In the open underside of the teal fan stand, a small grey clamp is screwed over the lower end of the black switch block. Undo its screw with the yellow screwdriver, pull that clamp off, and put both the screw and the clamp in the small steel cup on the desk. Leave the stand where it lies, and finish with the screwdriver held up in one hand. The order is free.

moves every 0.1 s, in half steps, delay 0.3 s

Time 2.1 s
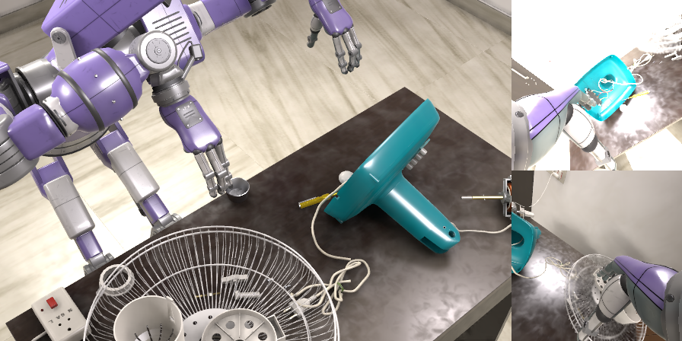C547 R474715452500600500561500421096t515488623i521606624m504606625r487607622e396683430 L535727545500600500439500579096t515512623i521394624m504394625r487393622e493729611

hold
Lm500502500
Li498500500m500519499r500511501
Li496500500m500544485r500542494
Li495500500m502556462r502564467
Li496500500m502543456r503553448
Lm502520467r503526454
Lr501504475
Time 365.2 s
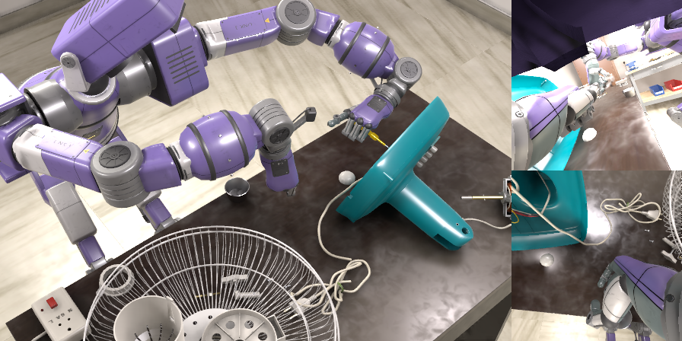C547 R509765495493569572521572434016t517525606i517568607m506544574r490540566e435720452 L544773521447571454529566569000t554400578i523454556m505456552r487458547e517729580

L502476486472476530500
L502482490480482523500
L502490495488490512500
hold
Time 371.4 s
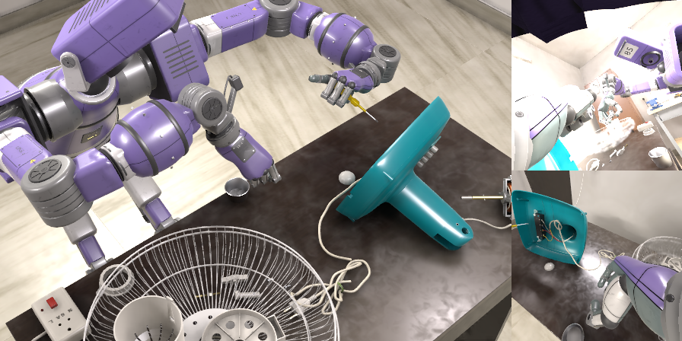C547 R494744477507592538578519440016t517525606i517568607m506544574r490540566e409706429 L527742515438552441530585543000t554400578i523454556m505456552r487458547e510730593

R489438481474468468500e453490480 L450498450495528471500e519480460
R490440483474468468500 L450498448495528471500e521482459
R492440482474468468500 L450498448495528471500e519478456
R492442484476468467500 L451494452496528473500e518472452
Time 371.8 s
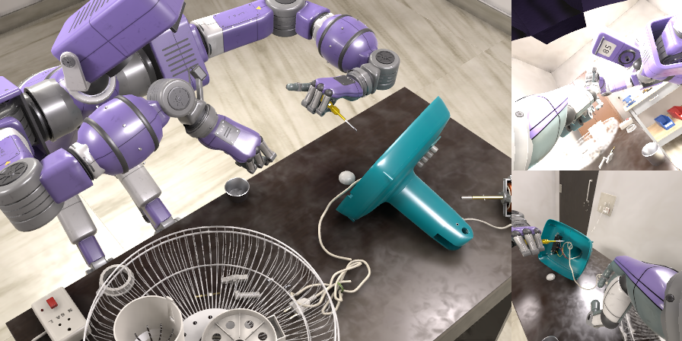C547 R492729472524595521592485463016t517525606i517568607m506544574r490540566e399703425 L516741505439565454558576530000t554400578i523454556m505456552r487458547e514725586

R499448489476468467500 L450486450496528473500e517470446
R508460498478470471500 L454478449496526473500
R521470508478472471500 L458468451497524475500
R530480517478474473500 L463464458497520479500
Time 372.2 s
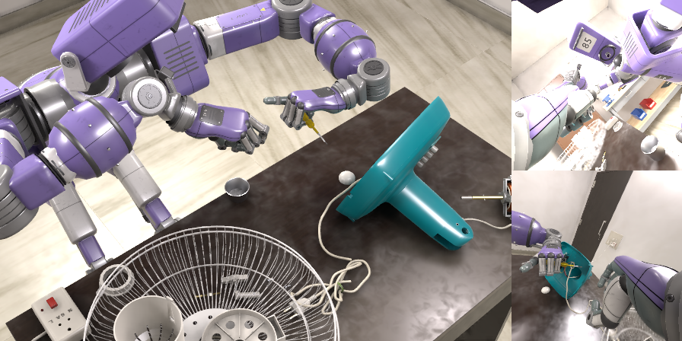C547 R491717468543590511590458491016t517525606i517568607m506544574r490540566e390704421 L505741494445576464577562513000t554400578i523454556m505456552r487458547e518720575

R536492521483478477500 L475470470498514486500
R535504519488482484500 L484480481498508490500
R531512514492488488500 L493490490
R527518510495494494500 L497496497499502498500
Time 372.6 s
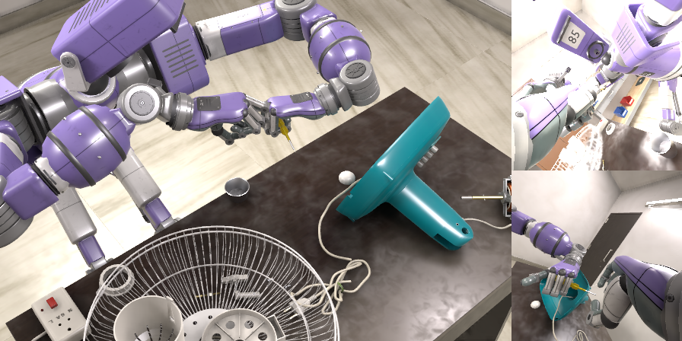C547 R496712470556582507581443513016t517525606i517568607m506544574r490540566e392707420 L498735486452583470587550500000t554400578i523454556m505456552r487458547e519712564

R522522505
R521524503
R516524501
R514520502
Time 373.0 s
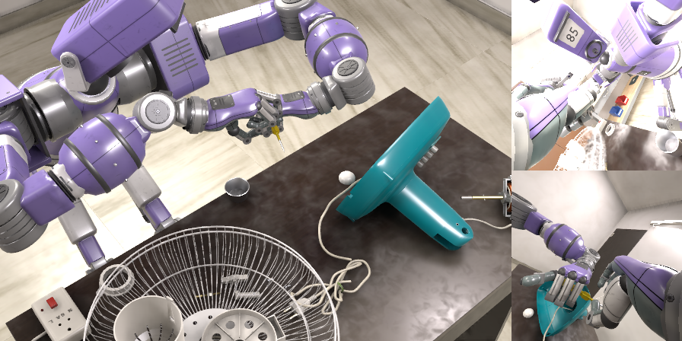C547 R504715473561579507576439523016t517525606i517568607m506544574r490540566e397711421 L497733484454584471588547497000t554400578i523454556m505456552r487458547e519711562

R510514502
R507508501
hold
hold
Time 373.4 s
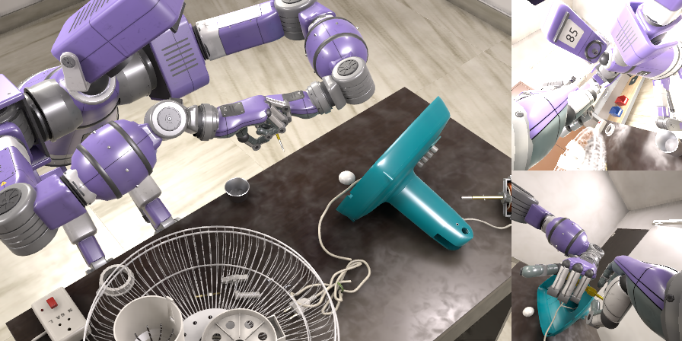C547 R507719474561579507576439523016t517525606i517568607m506544574r490540566e400714421 L497733484454584471588547498000t554400578i523454556m505456552r487458547e519711562

hold
R499498503t500505500i500495500
R498498505
R498500505t501504500
Rt501502500i501495500
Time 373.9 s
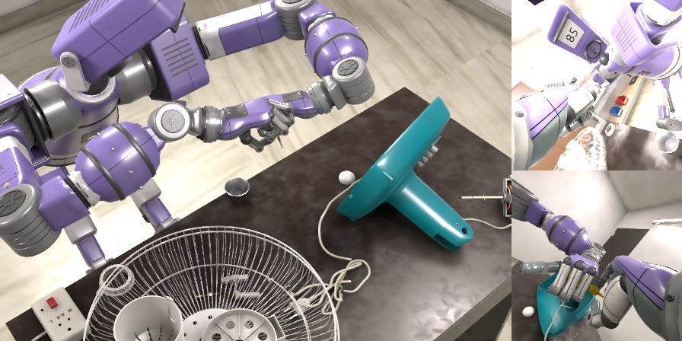C547 R507719474561579507576439523013t517527606i517566608m506544574r490540566e400714422 L497733484454584471588547498000t554400578i523454556m505456552r487458547e519711563

Ri501495500
Rt500502500
Rt500503500i500495500
Rt500504500i500495500
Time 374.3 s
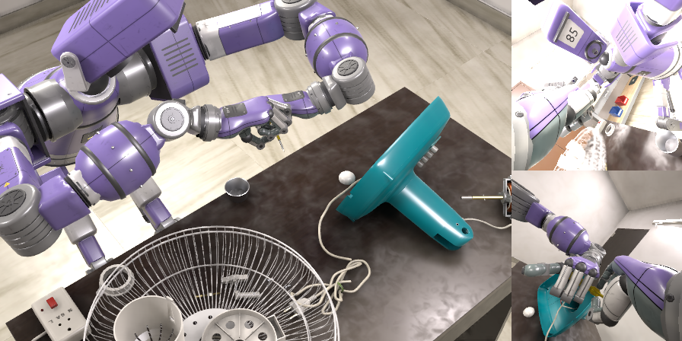C547 R507719474561579507576439523007t518531607i518561608m506543574r490540566e400714422 L497733484454584471588547498000t554400578i523454556m505456552r487458547e519711563

Ri499500500
Rt500500499i500499499
Rt500502498i501496498m500500499r500500499
Rt500505497i501493497m500500497r500500497
Rt501507497i502492496
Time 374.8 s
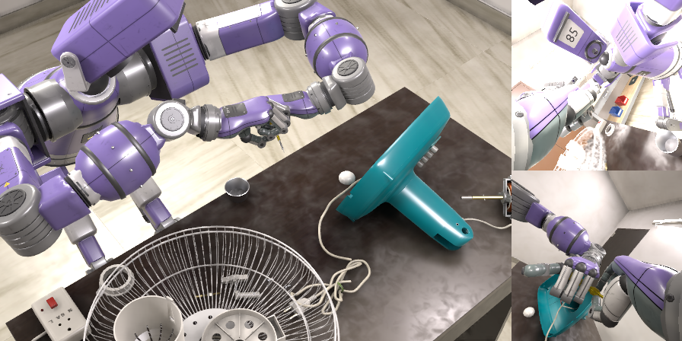C547 R507719474561579507576439523003t518533607i518559608m506544574r490540566e400714422 L497733484454584471588547498000t554400578i523454556m505456552r487458547e519711562

Rm500500497r500500497
Rt501507497i502492496m500500497r500500497
Ri501492496m500500497
Rm500500497r500500497
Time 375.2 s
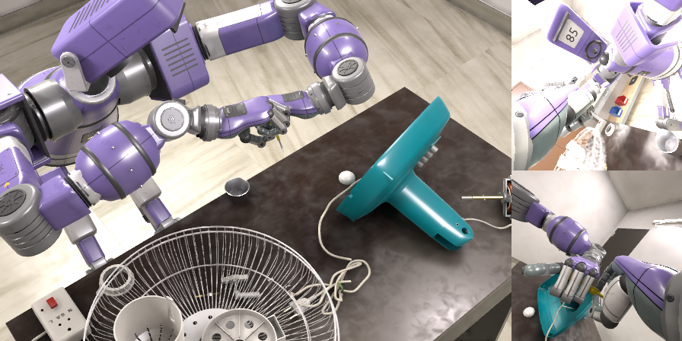C547 R507719474561579507576439523002t518534606i519557608m506544571r490540563e400714422 L496733484454584471588547497000t554400578i523454556m505456552r487458547e519711562

Rm500500497r500500497
hold
Rm500500497r500501497
Lt501500500i500501500m500500501r500501501
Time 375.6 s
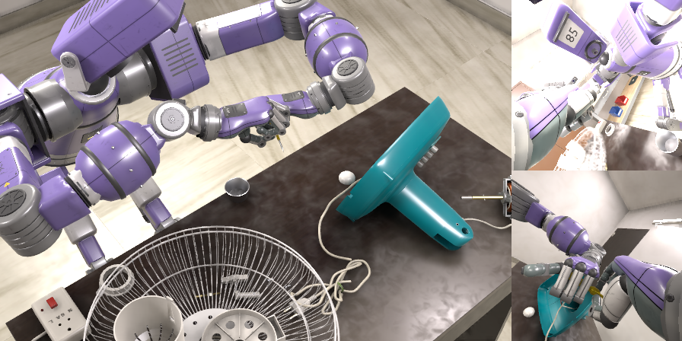C547 R507719474561579507576439523001t518534606i519557608m506544567r490540560e400714422 L496733484454584470588547497000t554400578i523454556m505456552r487458547e519711563

Lt504501501i499500519m500501522r501503521
Rm500501498r500501499 Lt508503502i499483541m500485547r501489545
Lt508503501i500469544m500464554r499464555
Lt506503501r499461539
Rr500501499 Li501481511m500475515
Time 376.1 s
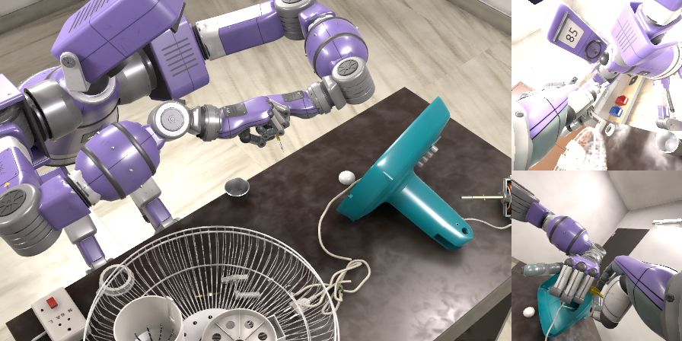C547 R507720474561579507576439523001t518534606i519557608m506544564r490541557e400714422 L497733484454584470588547498000t557401578i522456565m505459563r488462557e519711563

Li501489503m500486504r499488503
hold
hold
hold
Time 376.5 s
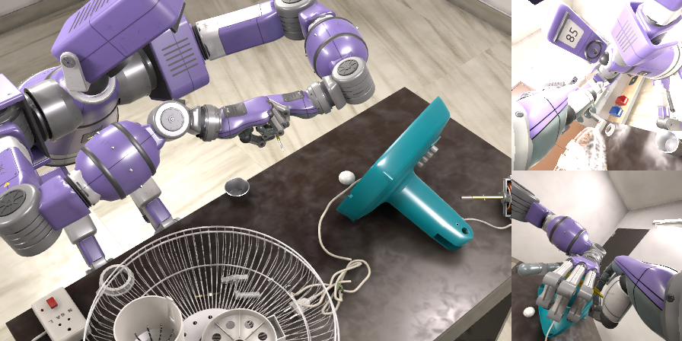C547 R507720474561579507576439523002t518534606i519557608m506545563r490542556e400714422 L497733484454584471588547498000t564404580i523425604m505423610r487424605e519711563

R499500498 L501494502
R500498496 L503486505
R502498490 L506476513
R503498483 L509466520
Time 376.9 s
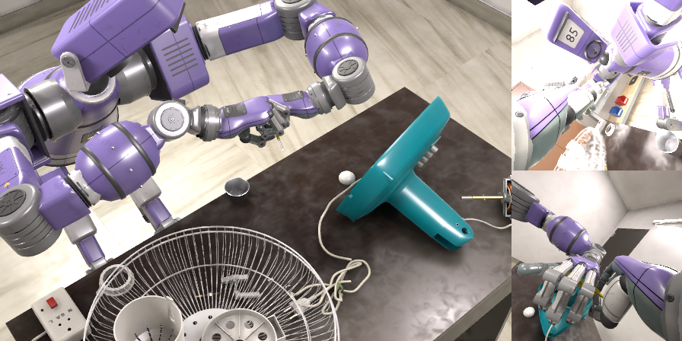C547 R507720474561579507576439523002t518534606i519557608m506545563r490543555e400714422 L497733484454584471588547498000t564404580i523419605m505416611r487421606e519711563

R503498474500502500500 L514460526500498500500
R501498464500504500500 L520458535498496496500
R493496452500506500500 L528474542497490493500
R482494442500510500500 L535488548495484489500
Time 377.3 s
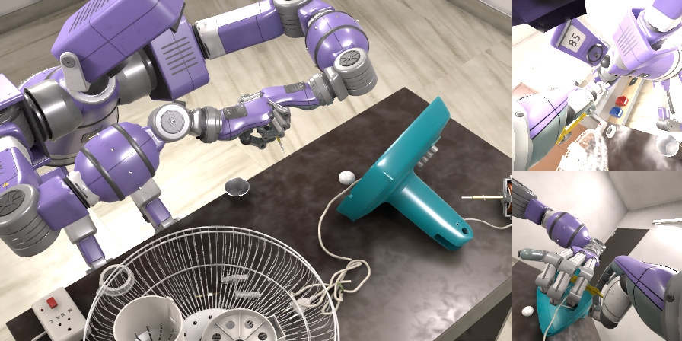C547 R507719472561579507576439523002t518534606i519557608m506545563r490543555e399714421 L498727487454584470588547498000t564404580i523419605m505416611r487421606e519709565

R463492435500514500500 L537506547491478485500
R446492437500516500500e433498480 L539518546489474481500
R427490443500518500500e418496481 L541526545489472481500
R411488446500520500500e407496484 L543526544489472481500
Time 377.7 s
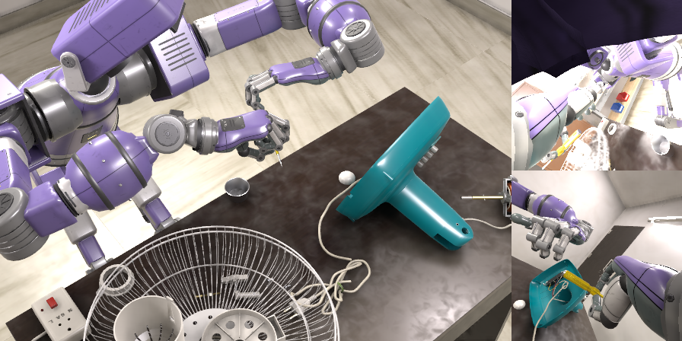C547 R503718459562579503577439517002t518534606i519557608m506545563r490543555e391714418 L506723497465586461591540506000t564404580i523419605m505416611r487421606e516712576

R402488451500520500500e400496489 L536524540489474481500
R401490453501520502500 L532520536492478482500
R413490461501518502500 L523516527494484487500
R427490466501516502500 L517510517497490493500
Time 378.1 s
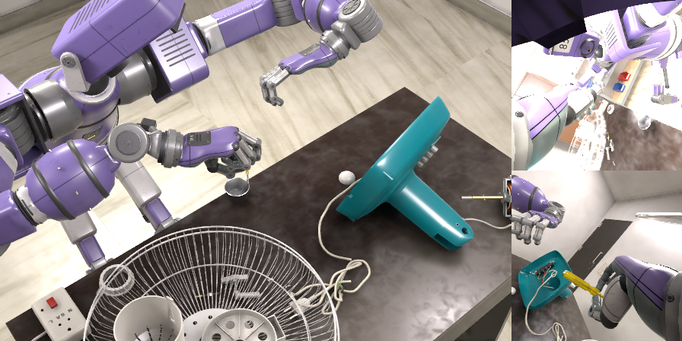C547 R485716447562578494578438506002t518534606i519557608m506545563r490543555e372714415 L516728506487585449593528523000t564404580i523419605m505416611r487421606e512722589

R446494474501512502500 L508504507
R466496483 L501502502500498500500
R485498491498502501500 L500500500
hold
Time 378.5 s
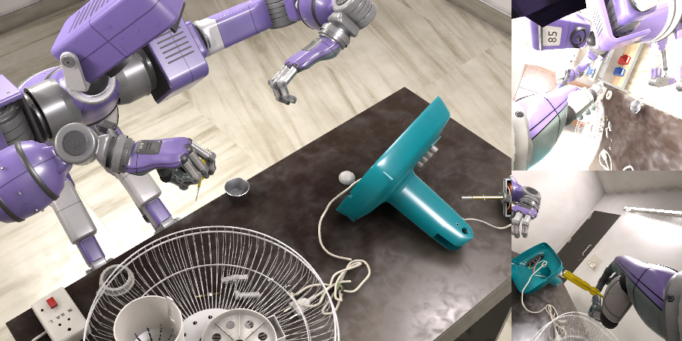C547 R470714440561578487579438497002t518534606i519557608m506545563r490543555e356714416 L520731510497584446593523529000t564404580i523419605m505416611r487421606e509727594

hold
hold
hold
Li500500501
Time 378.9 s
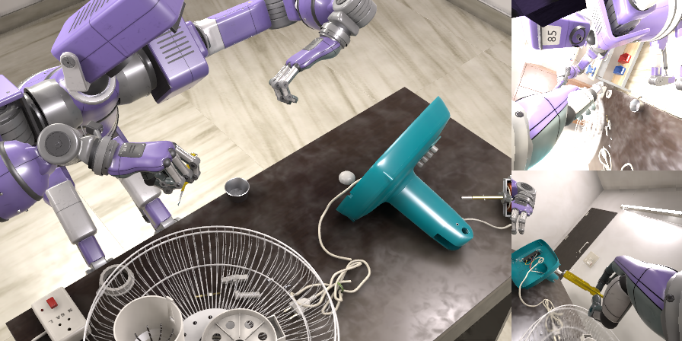C547 R467713438560578486579438496002t518534606i519557608m506545563r490543555e354715416 L520731510497584446593523530000t564404580i523419605m505416611r487421606e509727594

Lt508509506i499498507m500504499r500501500
R498500501 Lt512535523i496490516m500519492r500511496
Lt497567539i494481518m500532481r501527484
R500500500 Lt460588539i494479511m501534470r503535473
Lt446576523i495487503m501522473r503526468
Lt455548506i497495500
Lt479523497m501503492r500503489
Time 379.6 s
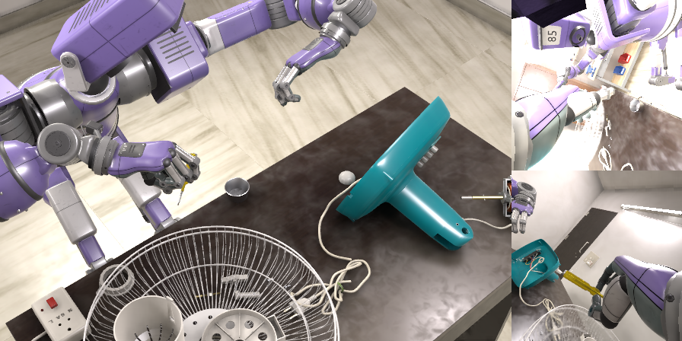C547 R467713438560578486579438496002t518534606i519557608m506545563r490543555e354714416 L520731510497584446593523530011t572448609i519403623m505441599r487440597e509727594

Lt492509498r500501494
Lt493503499
L503504501499498498500t494490501i500505502m500500499
L511508504498496496500t496487501i500510501
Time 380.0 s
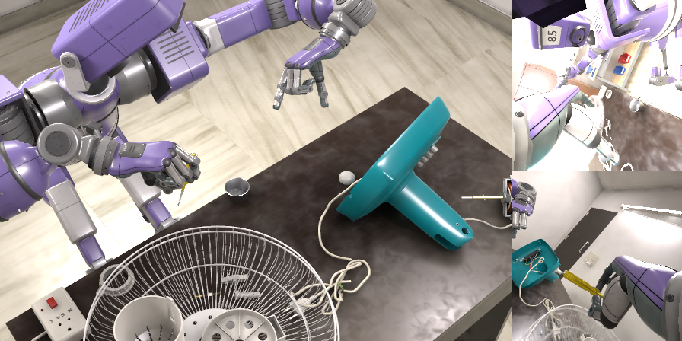C547 R467714438560578486579438496002t518534606i519557608m506545563r490543555e354714416 L520731510497584446593523530070t521511624i515394624m506456576r489459570e509727594

L522516510497492493500i500511502
L534526515493486490500t500490500i500512500
L545536521491480486500t500488500i500512500
L556542525490476483500t500486500i500510500e475534531
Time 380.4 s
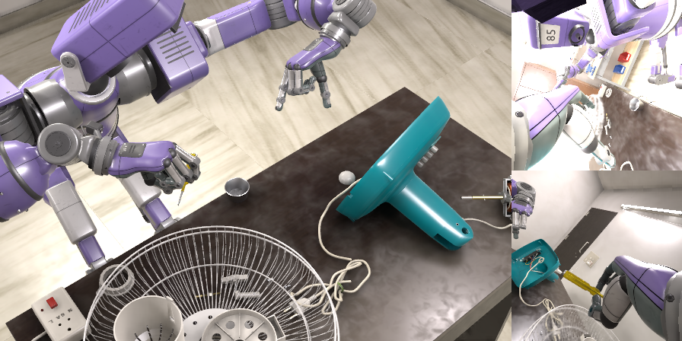C547 R467714438560578486579438496002t518534606i519557608m506545563r490543555e354714416 L521732511500583445592521532057t515502624i515402626m506456574r490459566e509728595

L561548527488472479500t500487500i500511500
L564550528488472479500t500489500i500512500
L564548528488472479500t500491500i500511500
L563548526489472481500t500492500i500512500
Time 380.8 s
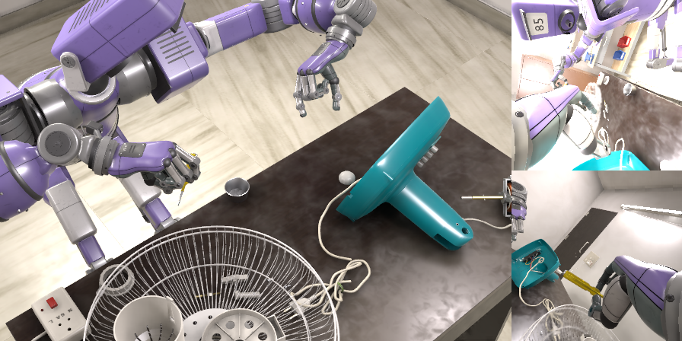C547 R467713438561578486579438496002t518534606i519557608m506545563r490543555e354714416 L534741516520577440587513547035t515487624i515417626m506456574r490459566e503736602

L562550524491472480500t500491500i500512500
L560548521491474480500t500491500i500506500
L558548511490476483500t500497500i500505500
L554546502491480486500t500496500
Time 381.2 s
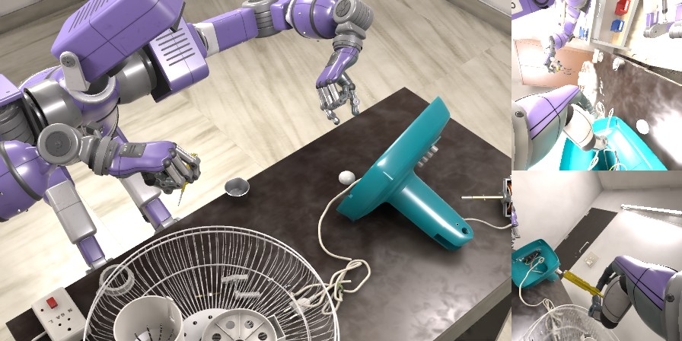C547 R467714438560578486579438496002t518534606i519557608m506545563r490543555e354714416 L547750521540569440579507561019t515477624i515430626m506457574r490459566e497744606

L549546493494484487500t500494498i501510497m500500499r501500499
L543540484495488489500t500499500i500501500m499500500r501500500
L539536480497490493500t500499500i500499500m499500500
L534532478497492495500t500502501m500500501
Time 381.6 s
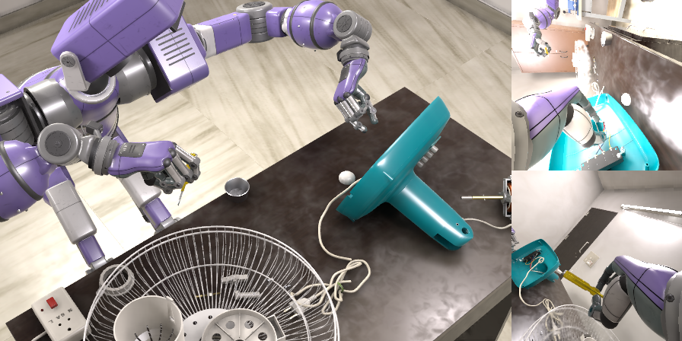C547 R467714438560578486579438496002t518534606i519557608m506545563r490543555e354714416 L561761522559559444568502573008t515470624i515438625m506456574r490459566e495748607

L527524481497494497500
L519518484
L515512489
L509506491
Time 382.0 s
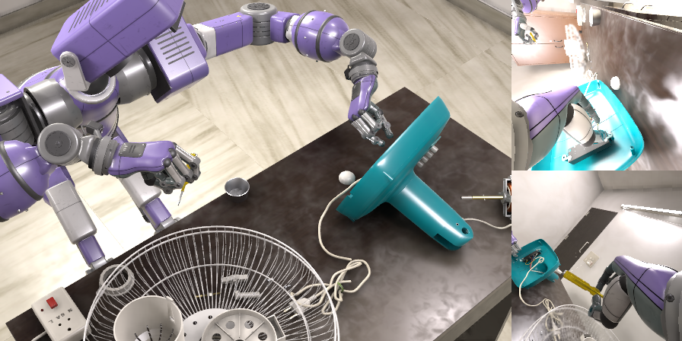C547 R467714438560578486579438496002t518534606i519557608m506545563r490543555e354714416 L569768518564555447563501577008t515470624i516437625m506456575r491459566e498747605

L505504496
hold
hold
hold
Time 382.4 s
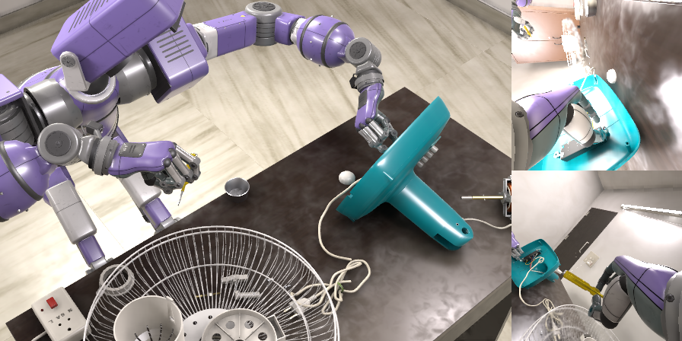C547 R467714438560578486579438496002t518534606i519557608m506545563r490543555e354714416 L571770516565555447563501578008t515470625i516437625m506456575r491459566e499746604

hold
L502502499t500498500i500502500
L503504497t501493498i501506498m500500499r500500499
Rt502506498 L506506495t500498500i500502500r499500500
L510508493t500493498i500506498r500500499
L510510493t501488496i502511496m500500497r500500497
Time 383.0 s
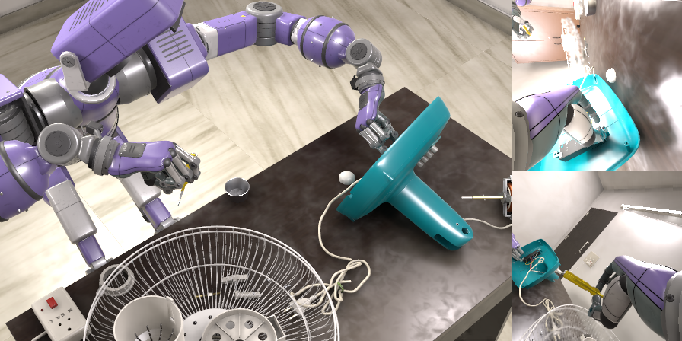C547 R467714438560578486579438496002t518534606i519557608m506545563r490543555e354714416 L571770516565555447563501578005t515468624i516439625m506456575r491459566e500745603

L509510491t500502501i500498501m500500501r500500501
L508506494i499494502m500500501r500500501
L506506495i498491503
hold
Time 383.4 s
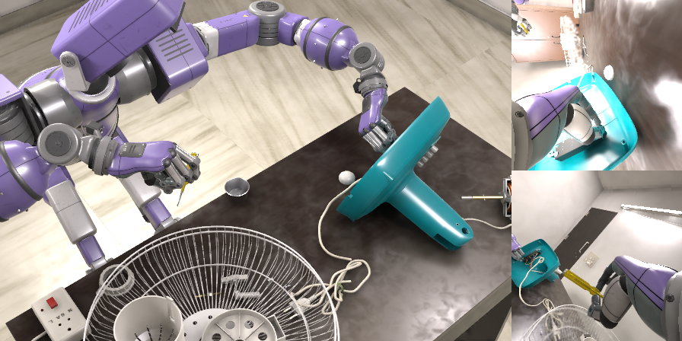C547 R467713438560578486579438496002t519534606i519557608m506545563r490543555e354714416 L574772514565555447563501578000t516462623i517444624m506456573r490460565e502744602

Li500499500
L500500500
hold
hold
hold
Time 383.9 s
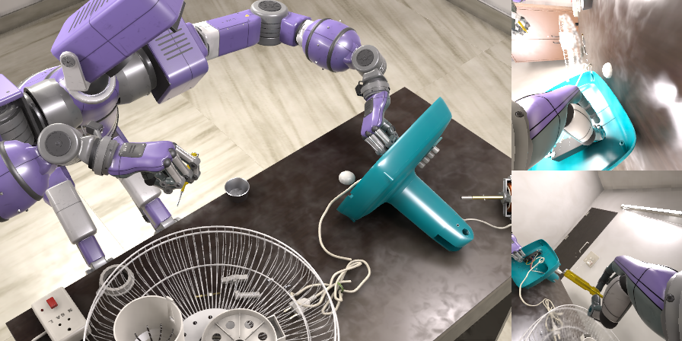C547 R467714438560578486579438496002t519534606i519557608m506545563r490543555e354714416 L574773513565555447563501578005t515468625i516439625m506456574r490459566e502743601

hold
L502500499
L504500498
L505500496
hold
L502500499
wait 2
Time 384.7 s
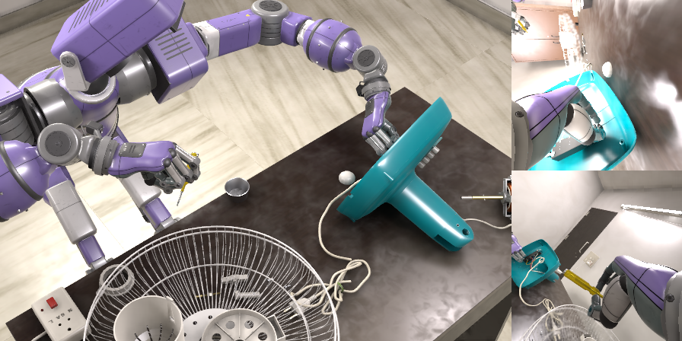C547 R467714438560578486579438496002t519534606i519557608m506545563r490543555e354714416 L575773513564555447563501578005t515468625i516439625m506456574r490459566e503742600

hold
Lt500493499i500504500
hold
Li500504500
Lt500496500i501504500
Lt500499499i500502499
